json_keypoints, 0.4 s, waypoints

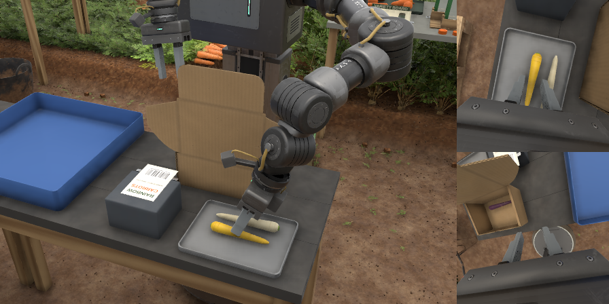R 397 -7 212, 20 21 -96, 7 -98 -20, 40. L 634 298 41, 10 -37 -92, -99 -9 -7, 32. Base. Camera 1280 589 671, -75 -37 -55, -45 89 1
{"right": {"points": [373.7, -32.9, 327.3, 394.9, 22.0, 218.6, 399.2, -36.3, 206.4]}, "left": {"points": [622.8, 342.1, 152.5, 608.4, 295.5, 39.7, 660.5, 300.5, 43.2]}, "base": [0.0, 0.0, 0.000]}

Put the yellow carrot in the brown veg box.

{"right": {"points": [373.6, -33.2, 327.3, 394.9, 21.7, 218.6, 399.2, -36.6, 206.4]}, "left": {"points": [624.7, 335.1, 133.8, 610.7, 288.5, 21.0, 662.7, 293.5, 24.7]}}
